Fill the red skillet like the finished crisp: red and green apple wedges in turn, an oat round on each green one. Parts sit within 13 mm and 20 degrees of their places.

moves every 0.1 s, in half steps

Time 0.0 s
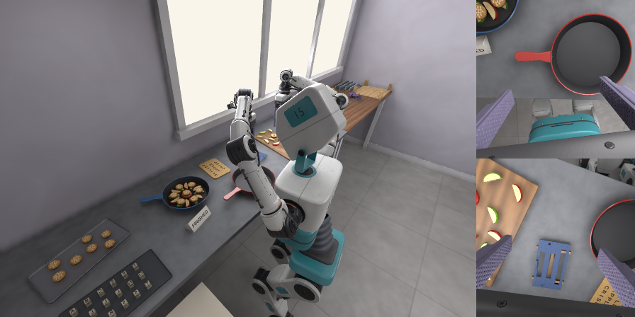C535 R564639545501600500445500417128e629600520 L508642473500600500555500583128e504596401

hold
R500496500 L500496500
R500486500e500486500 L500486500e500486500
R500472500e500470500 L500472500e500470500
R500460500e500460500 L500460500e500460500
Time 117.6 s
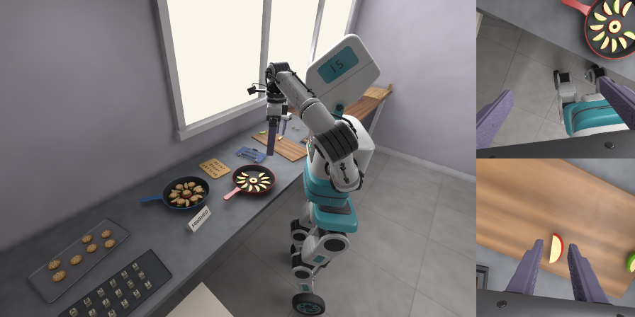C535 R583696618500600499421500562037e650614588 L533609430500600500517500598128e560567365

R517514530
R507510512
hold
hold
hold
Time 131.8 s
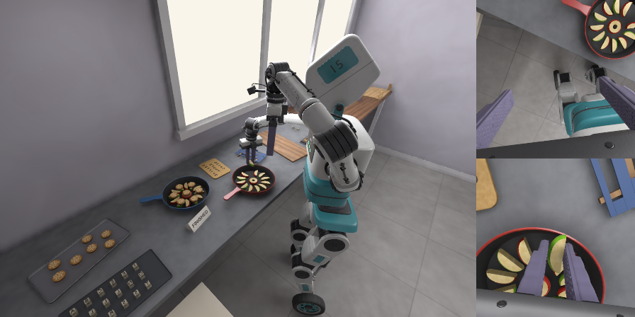C535 R520699521500600500594500533022e570645576 L532609430500600500517500598128e560567365

R487548453498512501500
R493552477498508501500
R499544492
R499532498
R500520500
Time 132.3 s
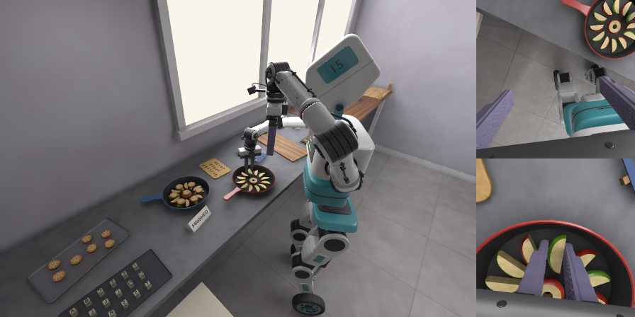C535 R518711516500600500596500528022e568651572 L533609430500600500517500598128e560567365

R500514500500500500505
hold
hold
hold
hold
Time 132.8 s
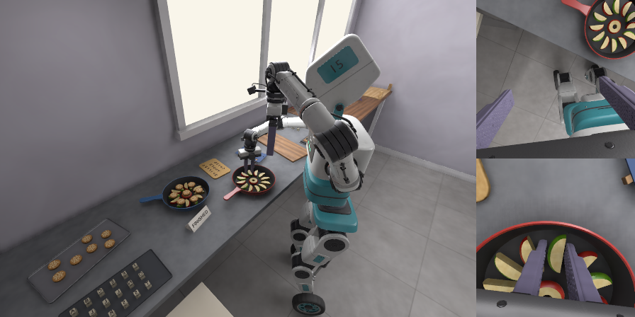C535 R518712516500600500596500528027e568652572 L532609430500600500517500598128e560567365

hold
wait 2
R500486500
R500466500
R500440500
R502416504500502500540
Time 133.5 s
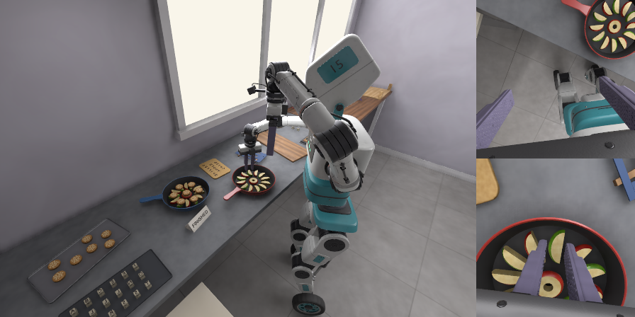C535 R518702516500600500596500528027e567649572 L532609430500600500517500598128e560567365

R505396511500504500540e492426516
R509386522500508500540e500390526
R517396543502516499540e520400533
R525418561501522497540e542426539 Le501500502
R533448581499526498540e565458547
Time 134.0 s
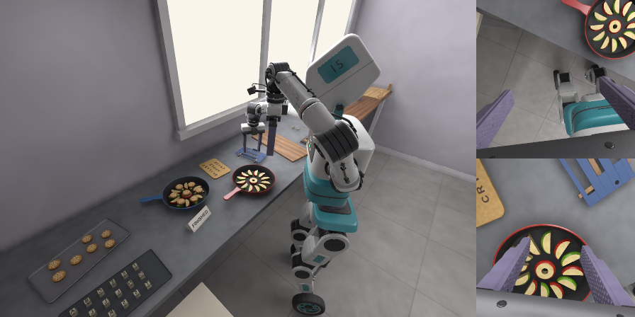C535 R523675528500600500599500514085e571626580 L532609430500600500517500598128e560567365

R540472598500530500540e581486551
R545488611500532500533e593496548
R548498617499532498500
R548500619499532498500
R546500617502530499500
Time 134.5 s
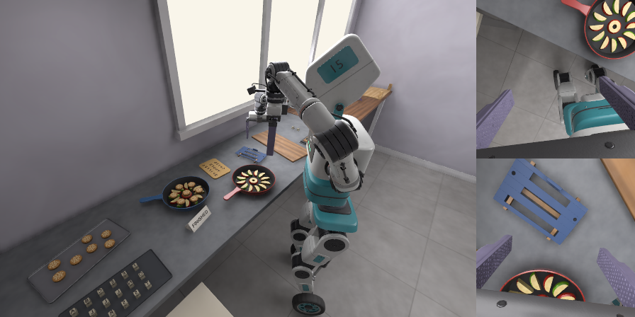C535 R535673559500600499599500483128e597624593 L532609430500600500517500598128e560567365

R543500606502526499500
R535500587502520499500
R525500561502512499500
R514500540502508499500
R506500519
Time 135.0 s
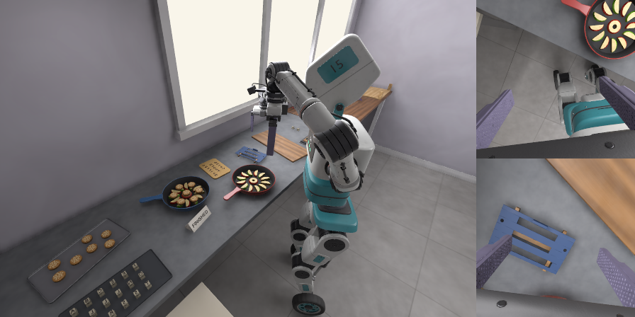C535 R542673578500600500595500469128e612625595 L533609430500600500517500598128e560567365

hold
hold
hold
B498500503
B495500512
R502500499 B490500525
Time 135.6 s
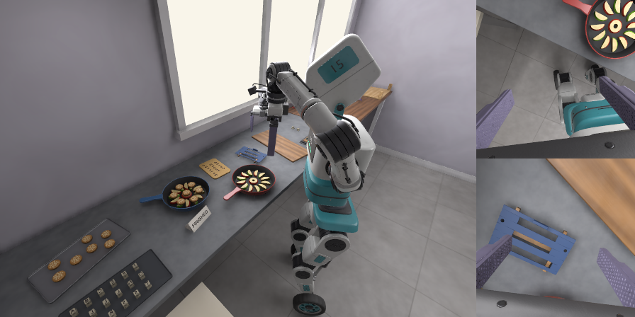C535 R541673577500600500596500471128e611625595 L534609429500600500516500599128e562567364

R501500497 B484499538
L503500497 B480499549
R500498500 B476499558
B473499565
R499500498 B472498570
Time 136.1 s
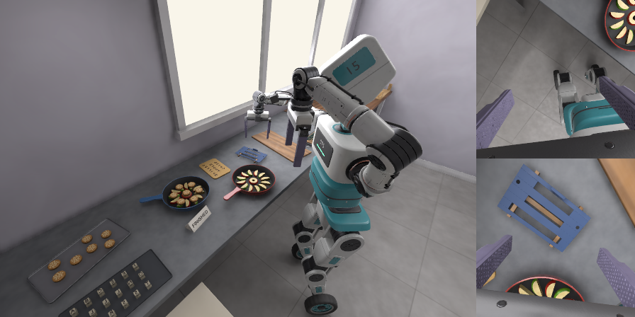C535 R531673558500600500600500490128e596625590 L553609411500600500496500600128e593567353

B471498573
B471498573
R500500500 B471498571
B473498566
B476498559
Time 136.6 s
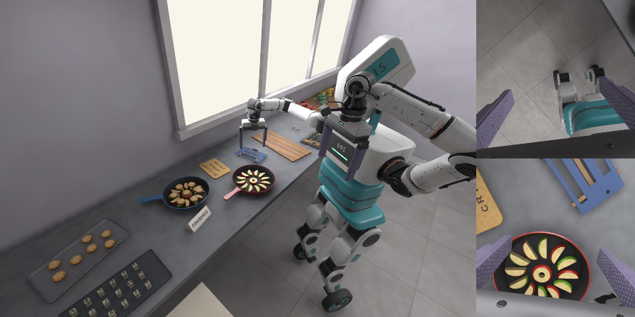C535 R523673529500600500598500518128e576625577 L584609394500600500469500595128e639567349

B480499550
B485500539
R501500502 B490500527
B495500514
L496500502 B500500505
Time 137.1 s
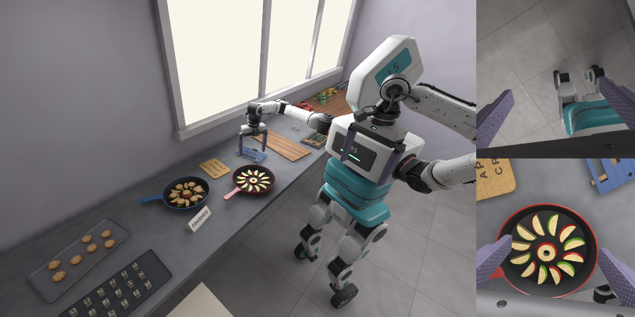C535 R522673514500600500595500531128e568625570 L600609389500600500456500590128e661567352

R499502503 B508500504
B518500509
B527500515
B535501520
R497500499 B542501524
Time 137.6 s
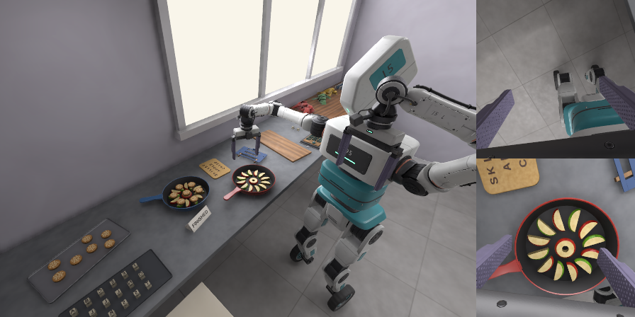C535 R509673504500600500594500535128e553625561 L593609382500600500452500588128e655567347

B549501527
R498500496 B555501531
B560502534
B563502536
B566502537
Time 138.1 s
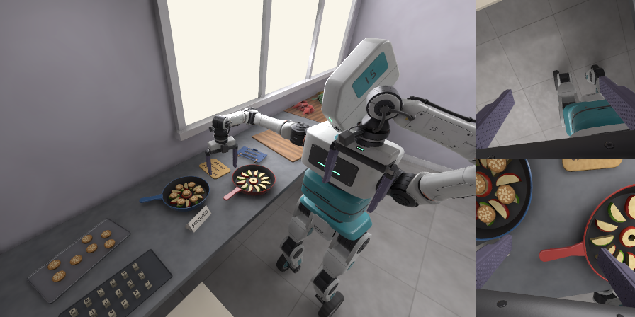C535 R478673470500600500589500547128e514625532 L576609359500600500442500581128e642567333

B567503538
B567503538
B566502537
R500500500 B564502536
B560502534
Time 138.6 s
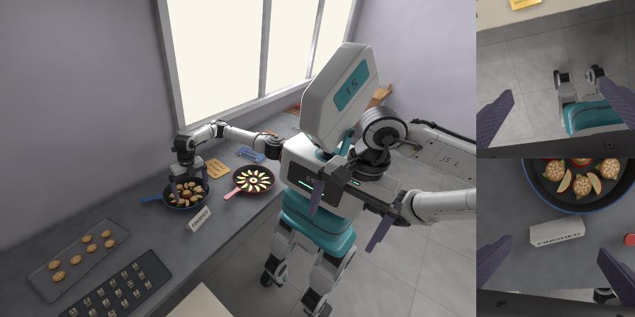C535 R446673425500600500581500559128e473625492 L559609330500600500431500572128e628567314

B555502531
B549501528
B543501524
B535501520
B527500515
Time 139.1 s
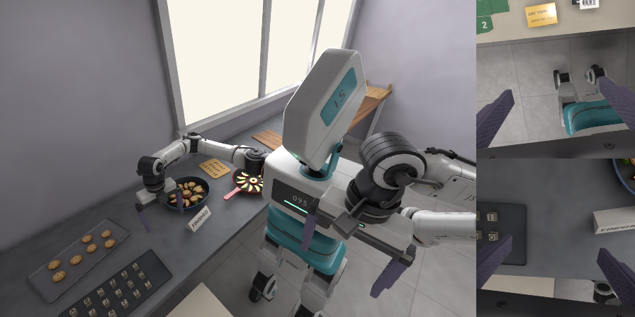C535 R428673390500600500574500567128e448625460 L550609308500600500424500565128e621567299

R502498504 B519500511
B510500506
B502500500
B499500494
B500500489
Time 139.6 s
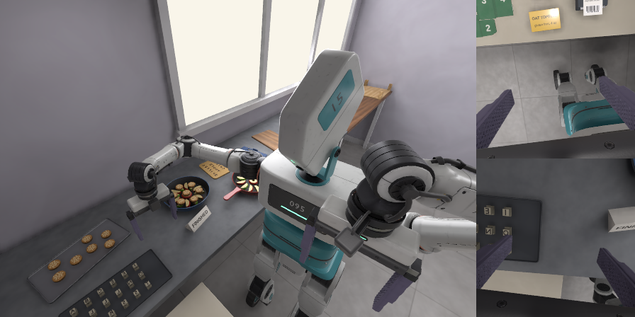C535 R425673385500600500573500568128e444625454 L549609304500600500423500563128e619567296

B502500483
B503500477
R501500502 L498500501 B503500472
B503500467
B503500462
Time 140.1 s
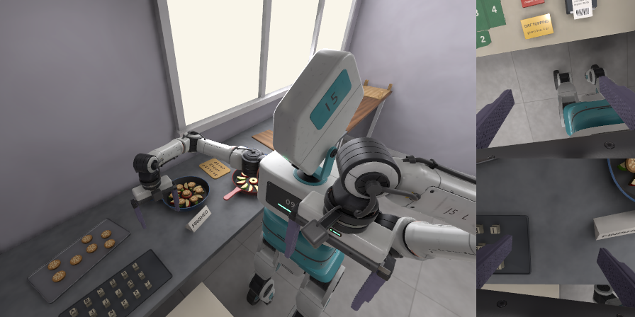C535 R424673398500600500579500561128e450625465 L539609305500600500429500571128e608567290

B503500457
B504500452
B505500447
B505499443
R499500503 B505499439
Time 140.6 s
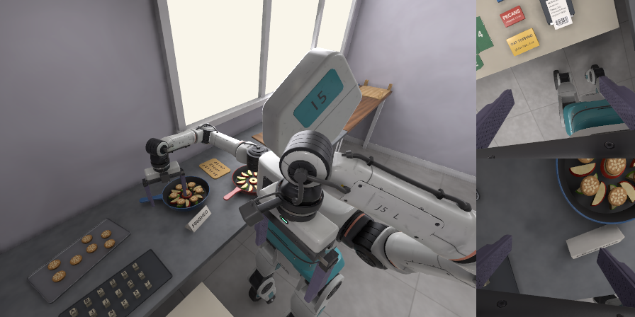C535 R426673424500600500590500544128e464625485 L521609311500600500444500583128e586567283

B505500435
B505500431
L500500500 B505500428
L498500501 B506499426
B506499424
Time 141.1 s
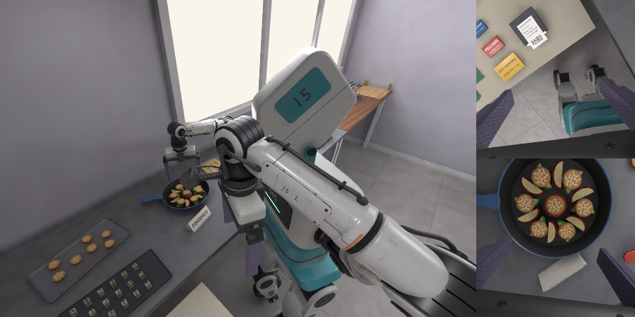C535 R438673460500600500598500518128e491625508 L499609325500600500469500595128e554567280

B506500422
B506500420
R502500499 B506499418
B507499417
B507500417
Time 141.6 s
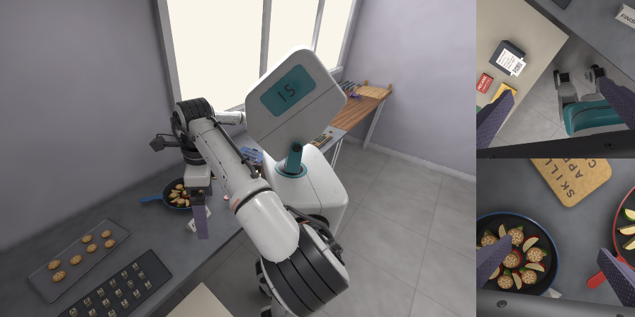C535 R463673495500600500599500487128e529625524 L478609347500600500500500600128e517567288

L500500500 B506500417
B506499418
R501500502500502500500 B507499418
B507500419
R500500500 B506500421
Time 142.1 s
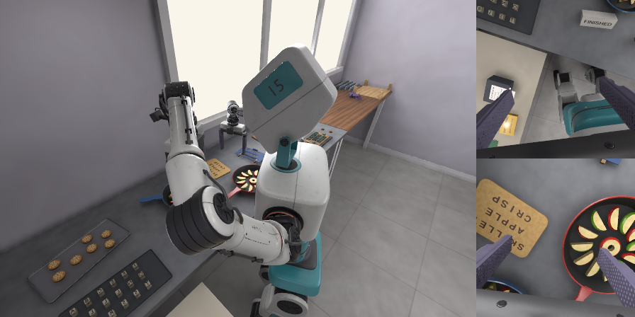C535 R498673521500600500589500455128e570625527 L466609376500600500531500595128e484567307

B506500423
B506499425
B506499427
B505500430
R499500498 B505500434
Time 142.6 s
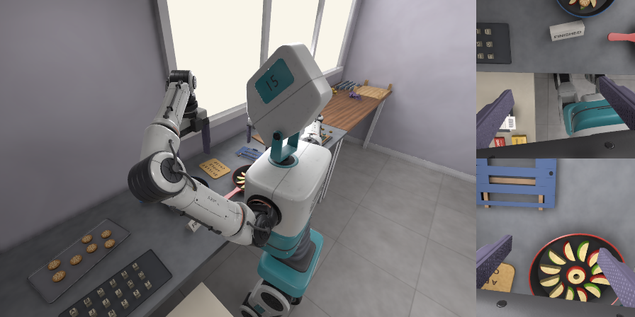C535 R535673533500600500573500431128e606625519 L463609404500600500557500582128e460567333

B505500437
B505500441
B504500446
B504499450
B504499454
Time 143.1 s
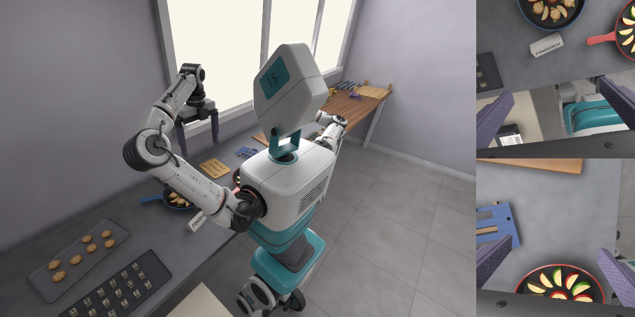C535 R565673535500600500556500417128e632625506 L466609425500600500574500567128e448567357

R498500501 L500500500 B503500459
B502500465
L498500496 B502500470
B502500475
B502500481
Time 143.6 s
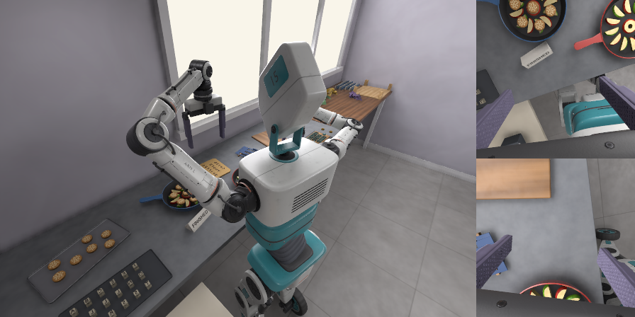C535 R583673533500600500544500410128e645625495 L471609437500600500582500557128e443567372

R498500501500498500500 B501500487
B501500492
hold
hold
hold
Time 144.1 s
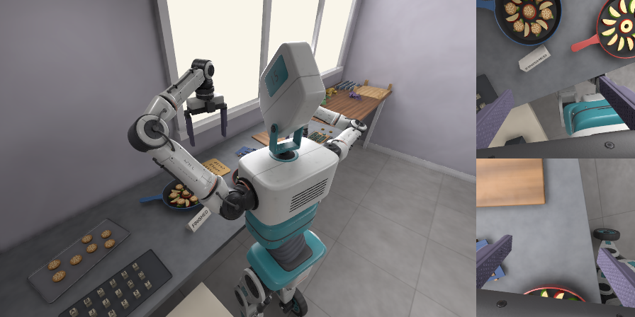C535 R587673533500600500543500410128e647625493 L472609440500600500584500554128e443567375

hold
hold
L498500501500502500500
L495500504502504499500
L492502507501508497500
L487504510503514497500
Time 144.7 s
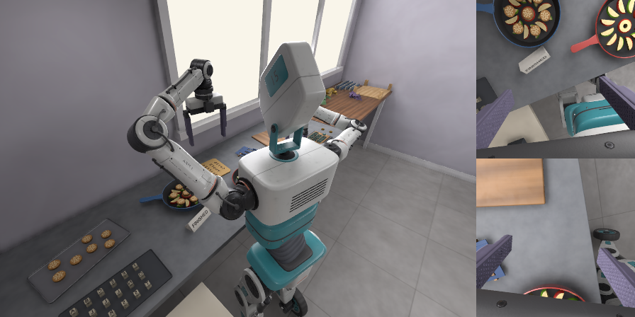C535 R587673533500600500543500410128e647625493 L471609440501600501586499551128e442567375

L482504514505518496500
L479504517505520496500
L475506519507524495500
L470508521507528495500
L464510523509530494500e480522499
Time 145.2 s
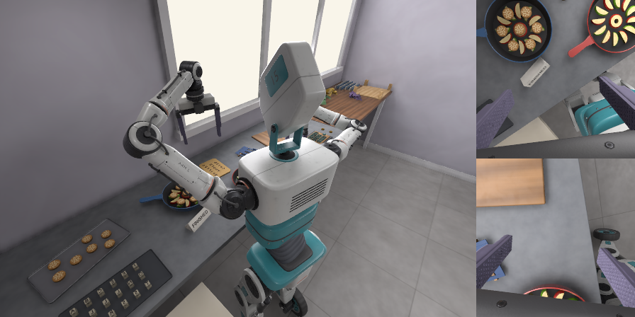C535 R587673533500600500543500410128e647625493 L464610445506600505595493531128e436573376

L458514524511532495500
L452516524512534497500
L447518524512536497500
L443522523513538499500
L438528523513540501500
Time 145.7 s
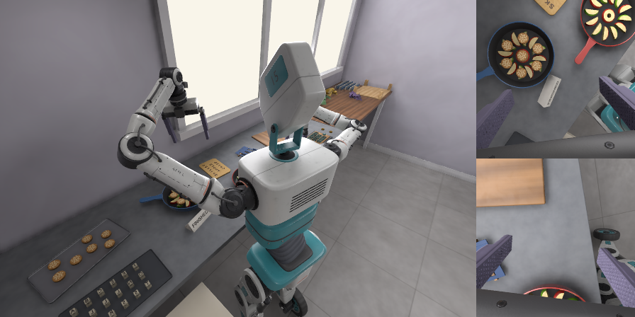C535 R587673533500600500543500410128e647625493 L450615451513598513599488496128e429582376

L431532522515540500500
L427536517516542502500
L422542510515542505500
L418546505514540507500
L414552501515540509500
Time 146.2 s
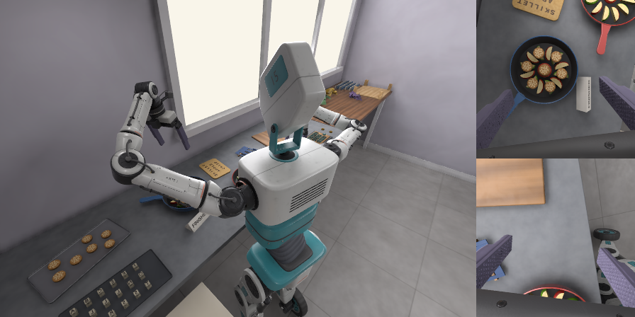C535 R587673533500600500543500410128e647625493 L429626455517596521590494457128e422594374

L411556493513540510500
L412560484510540513500
L411564478510540513500
L412566469508538514500e486550476
L412568460504538516500e489548474
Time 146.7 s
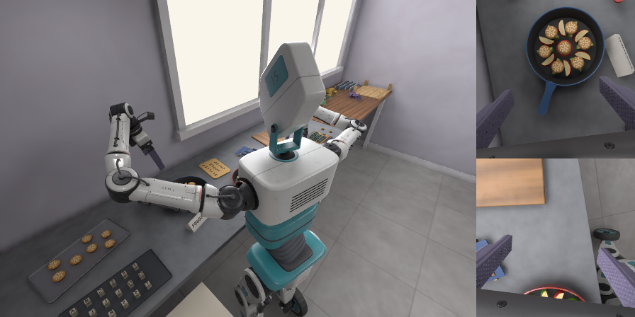C535 R587673533500600500543500410128e647625493 L404643450515596524567508426128e418607368

L416570452502538516500e493538473
L420570446500536517500e495534472
L423568438500536515500e496536469
L428566434497534514500e499532470
L435564429495532515500e501526470
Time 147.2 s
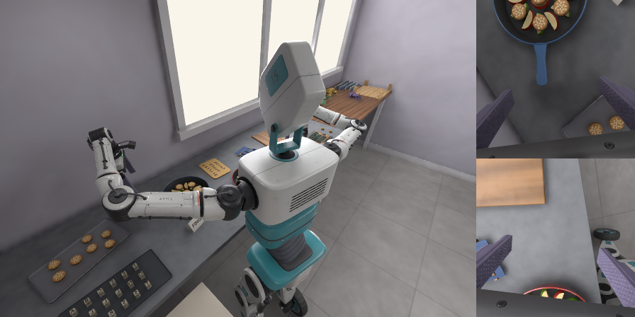C535 R586673533500600500543500410128e647625493 L382663433509598520536515408128e416617360

L439558425493532514500e500526474
L446552425492532512500
L453550426491530510500
L458544429491526510500
L463538431490524508500
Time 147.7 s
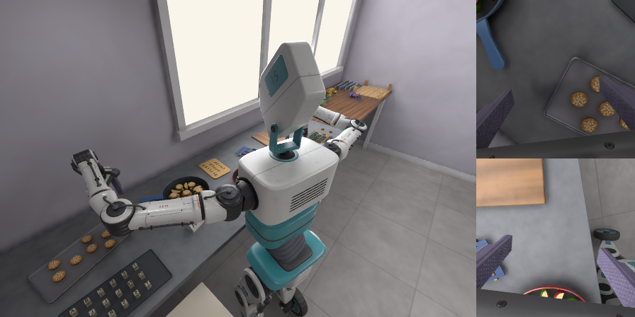C535 R586673533500600500543500410128e647625493 L368677413504599510506510401128e417622352

L469534435490522506500
L474528441491520506500
L480522450493516503500
L484518455493514503500
L488514466494512502500
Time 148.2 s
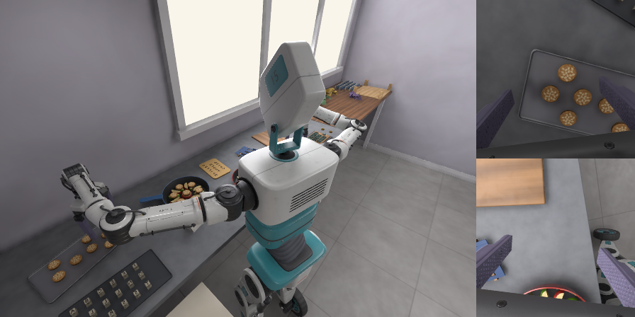C535 R587673533500600500543500410128e647625493 L361685397501600502487502401128e419624348

L490510476496508502500
L494506485
hold
hold
L500498500
hold
